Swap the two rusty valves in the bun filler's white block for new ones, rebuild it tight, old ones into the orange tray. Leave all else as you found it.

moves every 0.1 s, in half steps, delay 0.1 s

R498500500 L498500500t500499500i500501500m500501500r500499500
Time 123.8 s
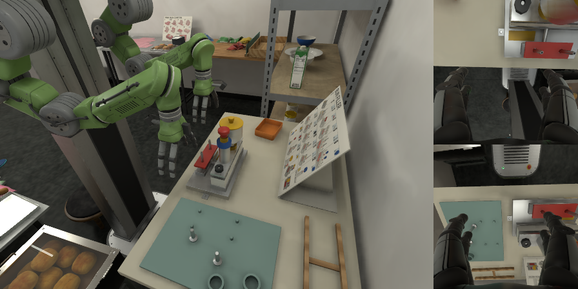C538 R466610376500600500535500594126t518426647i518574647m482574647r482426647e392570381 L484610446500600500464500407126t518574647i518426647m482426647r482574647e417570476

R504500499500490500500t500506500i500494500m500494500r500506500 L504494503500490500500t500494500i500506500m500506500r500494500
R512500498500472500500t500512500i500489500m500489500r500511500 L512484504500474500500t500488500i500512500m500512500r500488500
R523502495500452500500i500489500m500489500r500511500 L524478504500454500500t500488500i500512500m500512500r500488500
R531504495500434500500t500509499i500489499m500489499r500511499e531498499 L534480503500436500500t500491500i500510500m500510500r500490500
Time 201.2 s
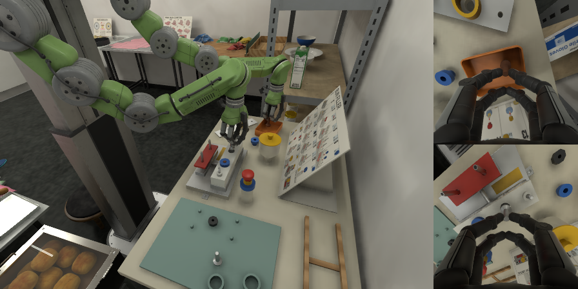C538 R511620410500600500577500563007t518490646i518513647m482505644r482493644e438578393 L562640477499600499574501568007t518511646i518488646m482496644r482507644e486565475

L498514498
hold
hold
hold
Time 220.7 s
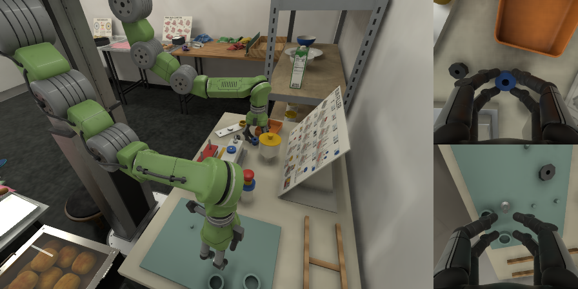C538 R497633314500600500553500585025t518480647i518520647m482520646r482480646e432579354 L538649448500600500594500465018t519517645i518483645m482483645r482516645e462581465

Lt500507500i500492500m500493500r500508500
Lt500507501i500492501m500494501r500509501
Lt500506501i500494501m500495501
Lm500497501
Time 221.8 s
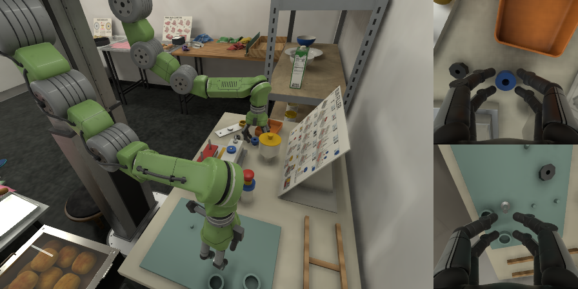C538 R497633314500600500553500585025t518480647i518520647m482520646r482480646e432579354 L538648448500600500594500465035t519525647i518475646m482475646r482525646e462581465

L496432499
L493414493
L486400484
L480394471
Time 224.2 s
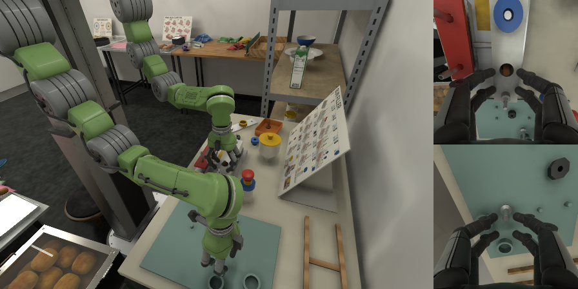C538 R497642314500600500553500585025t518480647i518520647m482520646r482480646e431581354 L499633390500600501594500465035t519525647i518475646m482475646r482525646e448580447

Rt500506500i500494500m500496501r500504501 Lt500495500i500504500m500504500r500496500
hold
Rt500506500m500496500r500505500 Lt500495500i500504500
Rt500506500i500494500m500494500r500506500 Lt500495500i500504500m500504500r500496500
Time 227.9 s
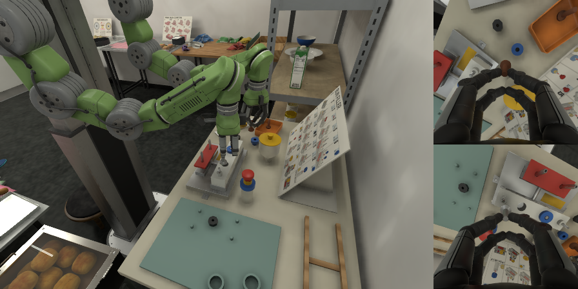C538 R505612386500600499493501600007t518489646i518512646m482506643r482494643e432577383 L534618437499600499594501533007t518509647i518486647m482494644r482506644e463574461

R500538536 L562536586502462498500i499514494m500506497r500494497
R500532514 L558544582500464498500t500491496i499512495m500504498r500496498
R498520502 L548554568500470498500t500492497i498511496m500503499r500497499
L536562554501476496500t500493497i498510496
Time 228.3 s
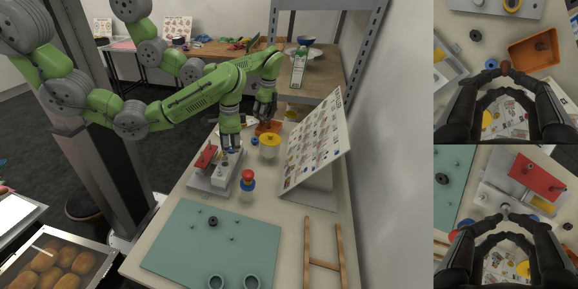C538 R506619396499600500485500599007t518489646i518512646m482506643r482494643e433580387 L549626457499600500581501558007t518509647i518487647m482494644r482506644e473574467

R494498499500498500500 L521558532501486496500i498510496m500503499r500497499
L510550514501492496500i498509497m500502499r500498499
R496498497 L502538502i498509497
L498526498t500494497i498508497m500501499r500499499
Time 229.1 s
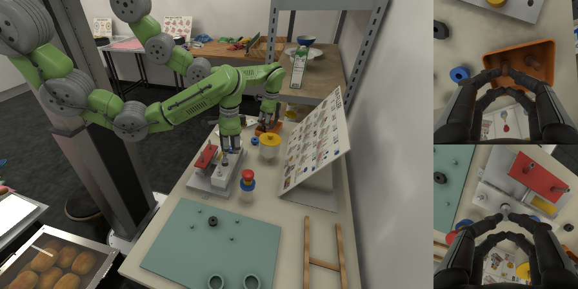C538 R506620396500600500484500599007t518489646i518512646m482506643r482494643e433581386 L555643465500600500573500568008t518510647i518486646m482493644r482507644e477576470

Re490466498 Li498517494m500510496r500490496
Re490466498 Li498517493
R496498497 L496498497i498517493
R497498495 L497498495i498516493m500508496r500492496
Re490468498 Lt500489495i498515494m500507497r500493497
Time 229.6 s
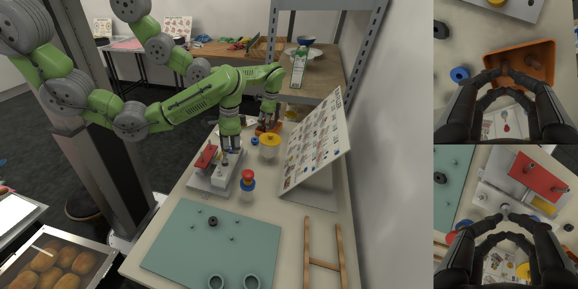C538 R506620396500600500484500599007t518489646i518512646m482506643r482494643e433581386 L555643465500600500573500568007t518509647i518487646m482494644r482506644e477576470

Re490466498 L496498497t500490495i498514494m500506497r500494497
Re490466498 Lt501490496i498513495
Lt501491496i497513495m500505498r500495498
R496500499 Lt500495498i499507498m500503499r500497499
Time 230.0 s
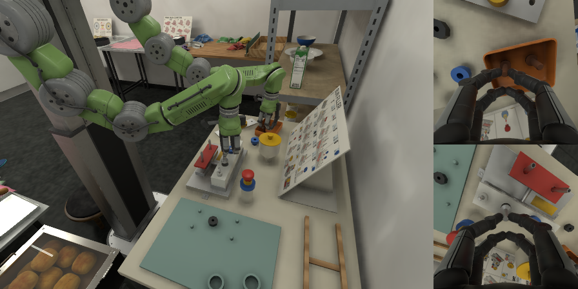C538 R506620395500600500484500599007t518489646i518512646m482506643r482494643e433581386 L555643465500600500573500568007t519509647i518487646m482494644r482506644e477576470

R496504499 Lt499500500i500501500m500501500r500499500
R496508499 Lt499501500i500499500m500499500r500501500
R498514500 Lt500501500i500498500m500498500r500502500
R498522500 L496490499t500502500i500498500m500498500r500502500
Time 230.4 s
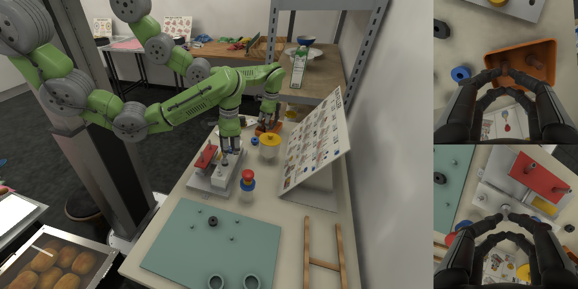C538 R505622396499600500484500599007t518489646i518512646m482506643r482494643e432582386 L555643465500600500573500568009t518511647i518486647m482493645r482507645e477576470

R496526499 L496472499t500502500i500497500m500497500r500503500
R496526499 L493462495500508500500t500509500i500492500m500490501r500510501
R496528499 L486462488502522500500t500514500i500487500m500484502r500517502
R496526499 L475474478502540502500i500490500m500485502
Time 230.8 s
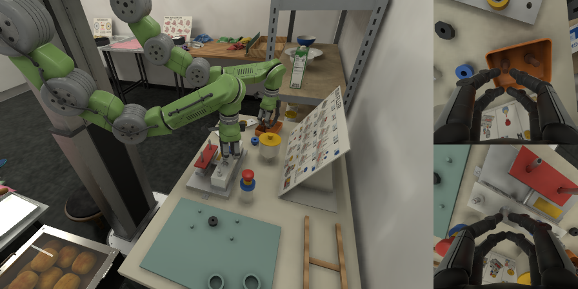C538 R505628396499600500484500599007t518489646i518512646m482506643r482494643e431584386 L554638464500600500576500565020t518517647i518481647m482487645r482513645e476576469

R496522497 L467486467500558502500t500507499i500495500
R496514497 L458502459500574500500m500495500
L452514454500584500500r500502500
R498498500500500498500 L452520456500584500500
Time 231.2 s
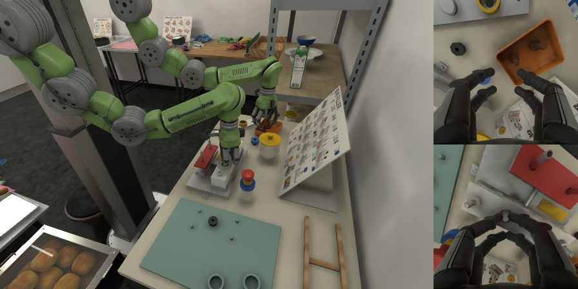C538 R505633395499600500484500599007t518489646i518512646m482506643r482494643e430585386 L548636458500600500595500531037t518526647i518473647m482475646r482525646e471578467

R498498500 L457520461500574500500m500499500
L466518469500560502500
L475512476500544502500
L484508485500526500500
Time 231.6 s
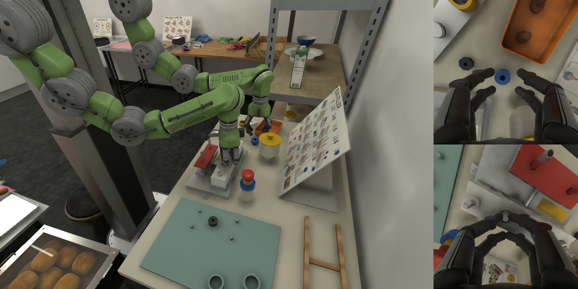C538 R505633396500600500484500599007t518489646i518512646m482506643r482494643e430585386 L539640450500600500597500476037t518526646i518473647m482474646r482526646e463581465

hold
hold
hold
hold
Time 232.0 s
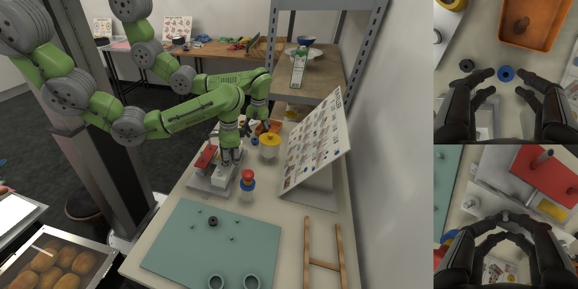C538 R505633396500600500484500599007t518489646i518512646m482506643r482494643e430585386 L537641448500600500594500465037t518526646i518473647m482474646r482526646e462581465

hold
L498510500
L498520500
L496526499
L498528500
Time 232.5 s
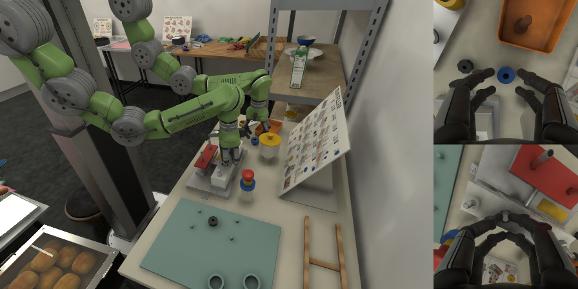C538 R505633396500600500484500599007t518489646i518512646m482506643r482494643e430585386 L538644448500600500594500465037t518526646i518473647m482474646r482526646e462582465

L496526499
L498516500
L498506500
L498500500
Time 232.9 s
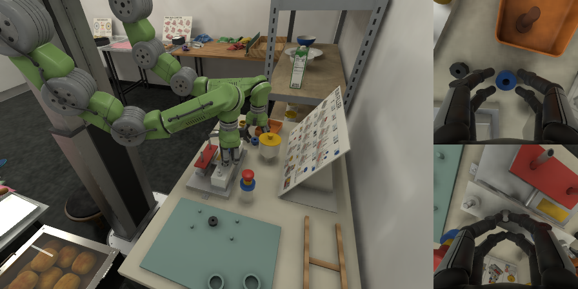C538 R505633396500600500484500599007t518489646i518512646m482506643r482494643e430585386 L537649448500600500594501465037t518526646i518473647m482474646r482526646e462583465

hold
hold
Lt500498500i500504499m500502500r500498500
Lt500492500i500509499m500508500r500492500
Lt500489500i500513499m500511500r500489500
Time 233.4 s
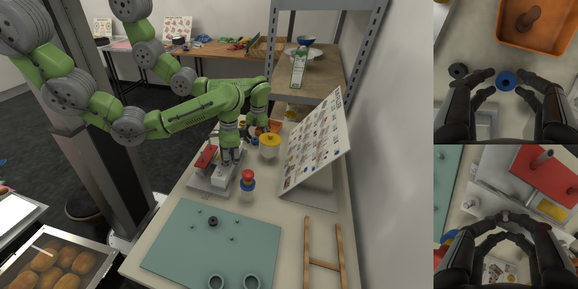C538 R505633396500600500484500599007t518489646i518512646m482506643r482494643e430585386 L537650448500600500594500465035t518525646i518475647m482475646r482525646e462583465

Lt500489500i500511500m500511500r500489500
Lt500498499i500502499m500503499r500497499
Lt500496498i500507497m500507497r500492497
Lt500492496i500513494m500513494r500487494
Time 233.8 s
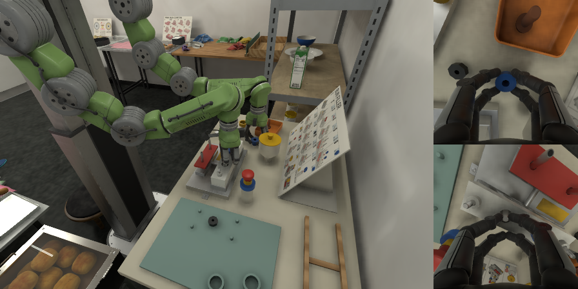C538 R505633396500600500484500599007t518489646i518512646m482506643r482494643e430585386 L537650448500600500594500465017t518516646i518484646m482483646r482517646e462583465

Lt500490496i500515494m500515494r500485494
Li500513495m500513495r500487495
Lm500511497
Lm500510497
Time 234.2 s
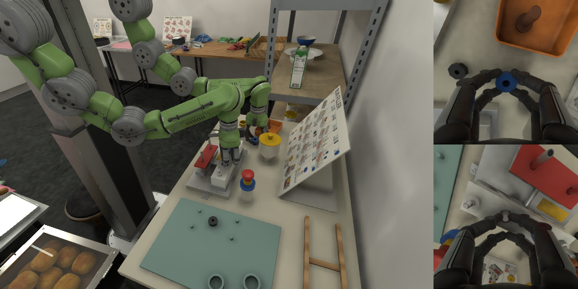C538 R505633396500600500484500599007t518489646i518512646m482506643r482494643e430585386 L537650448500600500594500465013t519515645i518486645m482487645r482514645e462583465

hold
hold
Rt500505498i500492497m500496498r500504498 L498478500
Rt500499500i500499500m500499500r500501500 L494456499
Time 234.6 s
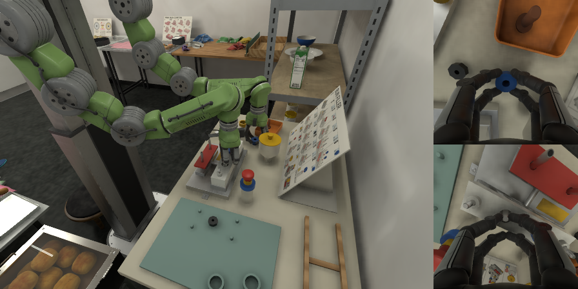C538 R505633396500600500484500599007t518489646i518512646m482506643r482494643e430585386 L537649448500600500594500465013t519515645i518486645m482487645r482514645e462583465

Ri500501500m500501500r500499500 L483436495
R496496499t500498500i500502500m500502500r500498500 L465426491
R496480499t500498500i500502500m500502500r500498500 L442420481
R497460495500498500500t500498500i500503500m500503500r500497500 L423422472
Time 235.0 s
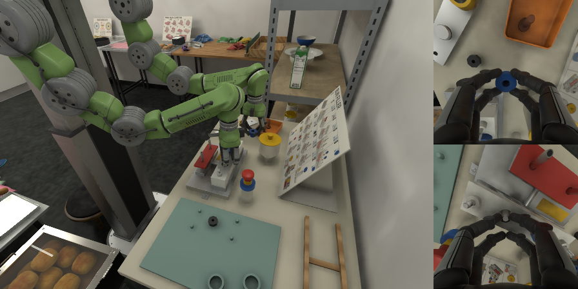C538 R505632396500600500484500599011t518486647i518514647m482508644r482492644e430585386 L533635447501600500594499465013t519515645i518486645m482487645r482514645e458582465

R491446478500486500500t500492500i500508500m500510502r500490502 L411430458
R485442455500470500500t500487500i500513500m500517502r500483502 L409440446
R475452423500450500500t500488500m500516502r500484502 L413450432
R469470396500432502500i500508500m500512501r500488501e491494480 L421460419e467472489
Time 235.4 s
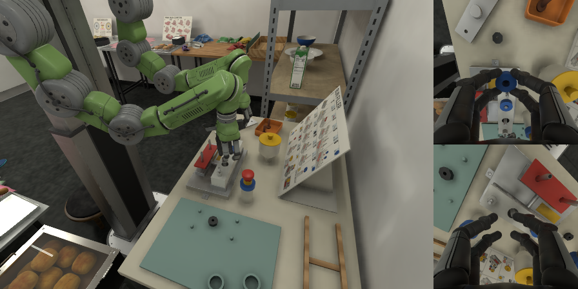C538 R503621389501600500468500595030t518477647i518522647m482519646r482481646e430583384 L514621437501600500594499465013t519515645i518486645m482487645r482514645e446580465

R465494383500422502500e495504477 L434470405e483466481
R466514381500420500500e491508476 L450478393e503476470
R465542387500426500500 L467490386e521490457
R468562402500434500500 L481502386
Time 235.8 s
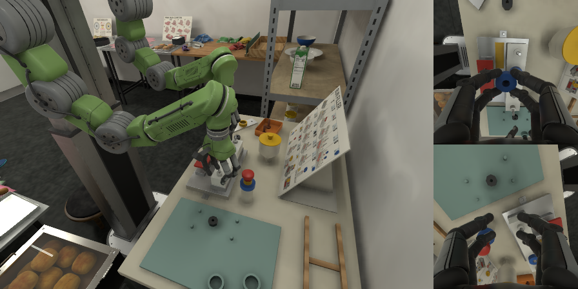C538 R495623361500600501418500558040t518472647i518528647m482527646r482473646e423585374 L501615413501600501594500465013t519515645i518486645m482487645r482514645e443575458

R477574428498450500500 L493514400
R485576453498468500500 L501524417
R489566476498482500500 L502532450
R495550493498492498500 L499530478
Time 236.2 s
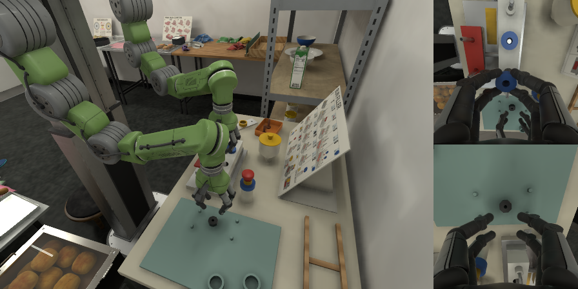C538 R492637350499600501406499534040t518472647i518528647m482527646r482473646e420589372 L501619396500600501594501465013t519515645i518486645m482487645r482514645e448575450

R498526502 L497520493
hold
hold
Li501512495m501511495
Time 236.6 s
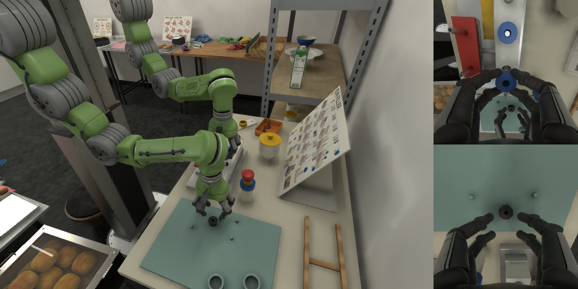C538 R492642349500600500405500532040t518472647i518528647m482527646r482473646e418590372 L501622394500600501594500465013t519515645i518486645m482487645r482514645e448577448

hold
hold
L499498504
R499498504 L501498506
L499500504
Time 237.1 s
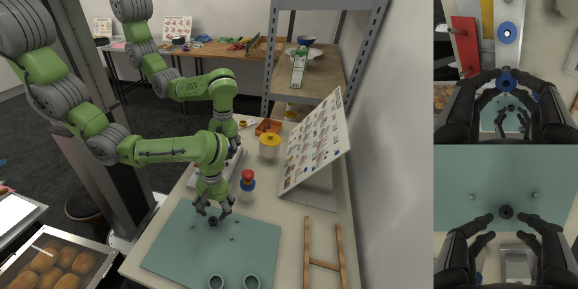C538 R492642349500600500405500532040t518472647i518528647m482527646r482473646e418590372 L501622395500600500594500465013t519515645i518486645m482487645r482514645e448577448

Re502470498
Re502470498
Re502470498
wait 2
L498500502
L498504502
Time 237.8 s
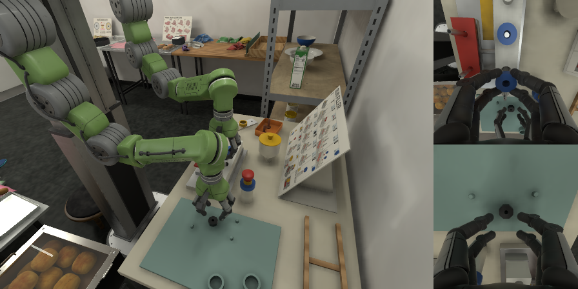C538 R492642350500600500405500532040t518472647i518528647m482527646r482473646e418590372 L501623395500600500594500465013t519515645i518486645m482487645r482514645e448577448

L498512502
L498518502
L498522502
L500524502t499491497i501512496m501511496r501488496
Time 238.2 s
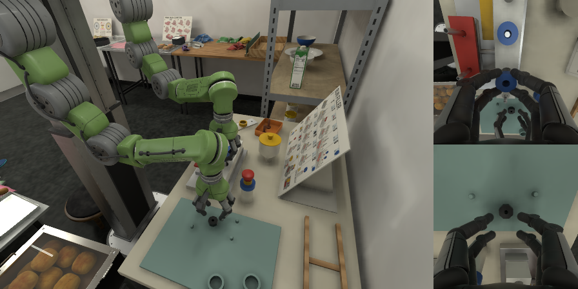C538 R492642350500600500405500532040t518472647i518528647m482527646r482473646e418590372 L501625395500600500594500465013t519515645i518486645m482487645r482514645e448579449

L500524502i501512496m501511496r501488496
L500524502i501513496m501511496r501488496
L498522502i501513495m501511496r501488496
L498518502i501513494m501511495r501488495
